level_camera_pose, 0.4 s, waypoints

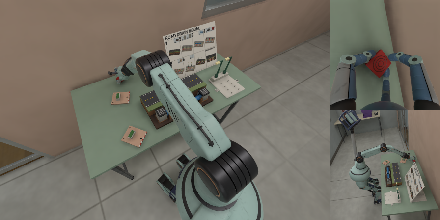R -331 675 731, -56 71 43, 25 -36 90, 41, tips 0 -33 147, 15 9 142, -28 21 146. Base. Camera 704, 0 84 55, 100 0 0
R417669433444571543525464590041t500500500i500500500m500500500 B500500500

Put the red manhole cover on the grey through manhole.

R414650431444570544526464590026t500512496m509483495
